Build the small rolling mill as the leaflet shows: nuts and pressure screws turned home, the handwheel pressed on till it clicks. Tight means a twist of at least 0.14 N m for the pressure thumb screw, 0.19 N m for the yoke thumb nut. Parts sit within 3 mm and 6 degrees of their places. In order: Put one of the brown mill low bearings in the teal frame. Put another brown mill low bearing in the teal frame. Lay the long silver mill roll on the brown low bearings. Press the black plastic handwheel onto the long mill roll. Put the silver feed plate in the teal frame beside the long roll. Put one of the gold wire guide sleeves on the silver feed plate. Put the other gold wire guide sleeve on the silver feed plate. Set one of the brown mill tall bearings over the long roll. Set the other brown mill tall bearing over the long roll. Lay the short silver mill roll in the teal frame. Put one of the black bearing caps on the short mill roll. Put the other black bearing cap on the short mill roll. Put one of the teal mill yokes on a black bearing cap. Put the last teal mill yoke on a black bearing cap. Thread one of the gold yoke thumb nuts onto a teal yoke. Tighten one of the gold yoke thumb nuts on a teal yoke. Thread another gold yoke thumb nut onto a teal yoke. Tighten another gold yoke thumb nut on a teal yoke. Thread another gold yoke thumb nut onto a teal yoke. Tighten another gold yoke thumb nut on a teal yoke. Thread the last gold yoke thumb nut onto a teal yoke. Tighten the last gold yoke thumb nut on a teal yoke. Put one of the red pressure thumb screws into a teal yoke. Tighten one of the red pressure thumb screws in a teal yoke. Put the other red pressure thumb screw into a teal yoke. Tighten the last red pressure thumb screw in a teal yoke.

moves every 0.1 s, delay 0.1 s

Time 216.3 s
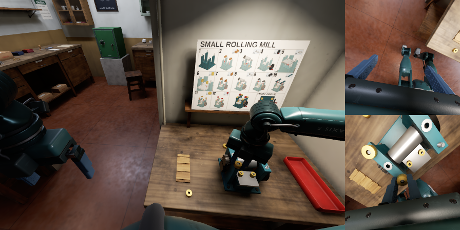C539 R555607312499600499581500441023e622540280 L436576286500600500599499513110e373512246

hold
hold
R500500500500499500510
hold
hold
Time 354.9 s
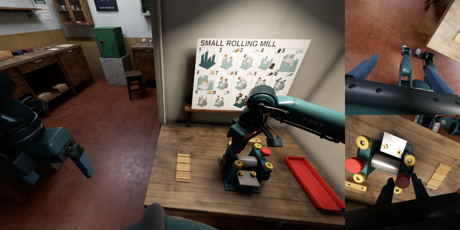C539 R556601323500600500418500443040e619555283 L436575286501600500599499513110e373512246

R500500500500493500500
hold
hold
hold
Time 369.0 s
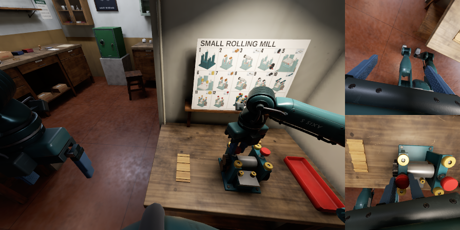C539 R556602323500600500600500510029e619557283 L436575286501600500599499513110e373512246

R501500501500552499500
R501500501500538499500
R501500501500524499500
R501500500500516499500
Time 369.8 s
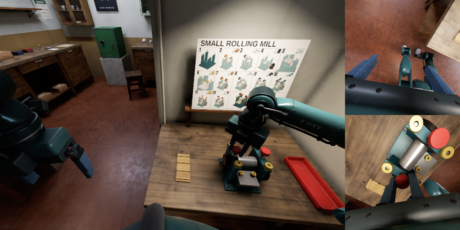C539 R556602323500600500568500427029e619558282 L436575286501600500599499513110e373512246

R501500501500514500500
R501500500500511500500
R501500500500507499500
R501500501500505499500
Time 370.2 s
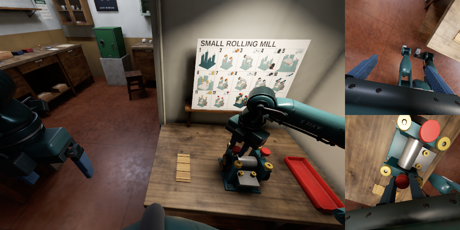C539 R556602323500600500554500416029e619559282 L436575286501600500599499513110e373512246

R501500501500505500500
R501500501500506500500
R501500500500506500500
R500500500500499500500
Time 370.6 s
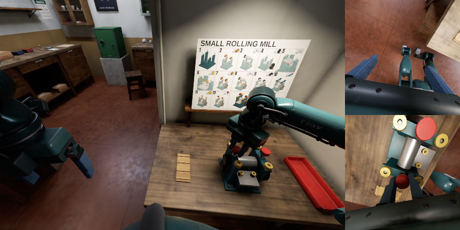C539 R556602323500600500548500412029e619559283 L436575286501600500599499513110e373512246

hold
hold
hold
hold
R500500500500499500511
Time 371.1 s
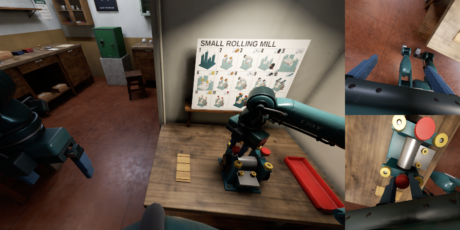C539 R556602323500600500548500412029e619559283 L436575286501600500599499513110e373512246

hold
hold
hold
R500498500
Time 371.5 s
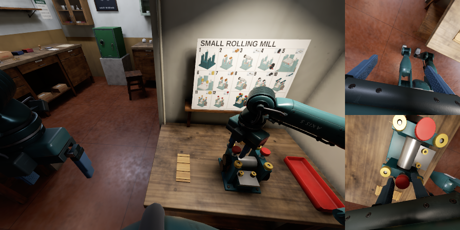C539 R556602323500600500548500412040e618559282 L436575286500600500599499513110e373512246

R500491500
R500481499
R500470495
R499463489500500500540
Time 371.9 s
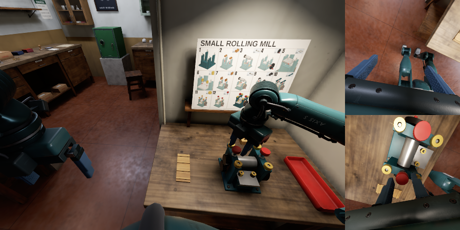C539 R556596322500600500548500412040e618558283 L436575286500600500599499513110e373512246

R498465479e502485500
R498472472e507481494
R498480470
R498486472
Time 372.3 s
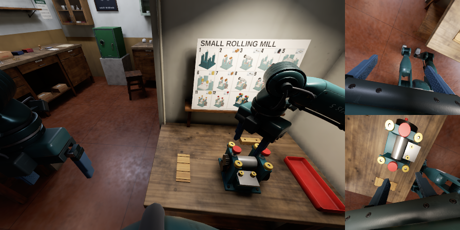C539 R556583313500600501548501412064e620551283 L436575286501600500599499513110e373512246

R499494480
R499500487
hold
R500501498
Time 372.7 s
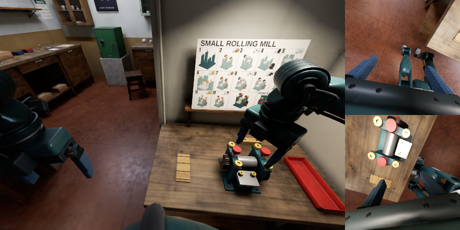C539 R555581305500600500548500412080e622549280 L436575286500600500599499513110e373512246

hold
hold
hold
hold
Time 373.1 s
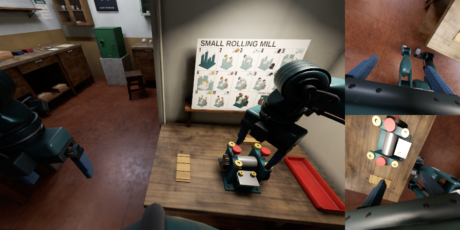C539 R555581305500600500548500412080e622549280 L436575286500600500599499513110e373512246

hold
hold
hold
hold
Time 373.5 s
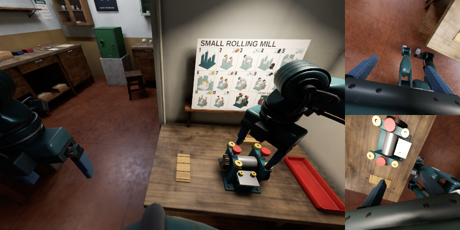C539 R555581305500600500548500412080e622549280 L436575286500600500599499513110e373512246

done
